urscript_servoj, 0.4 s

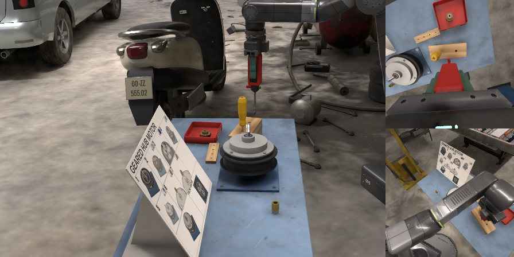R joints 31 29 60 0 90 7, 481 -325 271, 1 1 -100, -61 -80 -1, 42. Torso joints 412. Base. Camera 1153 1338 806, -24 -89 -38, -96 27 -4
servoj([0.5368, 0.5094, 1.0515, 0.0068, 1.5777, 0.1137])
rq_move(158)
set_torso([0.412])
set_base([0.000, 0.000, 0.0000])

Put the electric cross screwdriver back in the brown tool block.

servoj([0.6022, 0.5978, 1.0161, 0.0019, 1.5222, 0.0486])
rq_move(182)
set_base([0.000, 0.000, -0.0002])
